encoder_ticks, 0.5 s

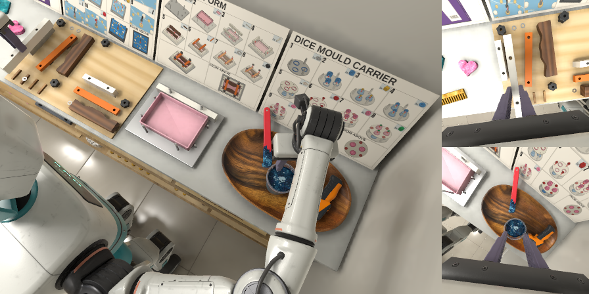R joints 129 47 -126 77 -64 91 -17, 515 -363 212, 0 0 -100, 63 -78 0, 45. L joints 116 101 -105 96 86 -101 5, 311 595 101, 0 0 -100, 17 -98 0, 19. Torso joints 381. Base. Camera 238 -361 962, 25 21 -94, 64 -77 0
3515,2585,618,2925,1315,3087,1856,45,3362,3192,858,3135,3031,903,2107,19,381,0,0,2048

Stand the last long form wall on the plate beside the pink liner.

3516,2585,618,2925,1315,3087,1856,45,3422,3135,846,3326,3107,853,2156,0,381,0,0,2048
